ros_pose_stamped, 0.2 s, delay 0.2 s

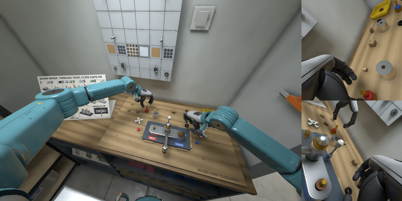R 503 -109 97, 0 0 -100, 85 52 0, 22, tips 17 22 106, 17 73 108, 6 44 74. L 621 168 93, 0 0 -100, -79 61 0, 42, tips 15 -18 124, 24 -75 125, 6 -75 125. Base. Camera 146 20 578, 72 18 -67, 24 -97 0
right_pose: {position: {x: 0.5029, y: -0.1087, z: 0.0974}, orientation: {x: 0.490, y: 0.872, z: 0.000, w: 0.002}}
right_gripper: {position: 0.0217}
right_thumb: {thumb_x: 0.0166, thumb_y: 0.0216, thumb_z: 0.1063}
right_index: {index_x: 0.0167, index_y: 0.0727, index_z: 0.1078}
right_middle: {middle_x: 0.0060, middle_y: 0.0438, middle_z: 0.0743}
left_pose: {position: {x: 0.6207, y: 0.1677, z: 0.0932}, orientation: {x: -0.441, y: 0.897, z: 0.000, w: 0.000}}
left_gripper: {position: 0.0418}
left_thumb: {thumb_x: 0.0147, thumb_y: -0.0183, thumb_z: 0.1242}
left_index: {index_x: 0.0238, index_y: -0.0749, index_z: 0.1254}
left_middle: {middle_x: 0.0063, middle_y: -0.0753, middle_z: 0.1253}
base: {forward: 0.0000, left: 0.0000, turn_left: 0.000}

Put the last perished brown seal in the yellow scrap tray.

right_pose: {position: {x: 0.4724, y: -0.0747, z: 0.0937}, orientation: {x: 0.386, y: 0.923, z: 0.000, w: -0.003}}
right_gripper: {position: 0.0224}
right_thumb: {thumb_x: 0.0167, thumb_y: 0.0206, thumb_z: 0.1063}
right_index: {index_x: 0.0168, index_y: 0.0729, index_z: 0.1077}
right_middle: {middle_x: 0.0060, middle_y: 0.0439, middle_z: 0.0737}
left_pose: {position: {x: 0.6206, y: 0.1679, z: 0.0932}, orientation: {x: -0.441, y: 0.897, z: 0.000, w: 0.001}}
left_gripper: {position: 0.0419}
left_thumb: {thumb_x: 0.0149, thumb_y: -0.0184, thumb_z: 0.1243}
left_index: {index_x: 0.0238, index_y: -0.0746, index_z: 0.1253}
left_middle: {middle_x: 0.0063, middle_y: -0.0752, middle_z: 0.1252}
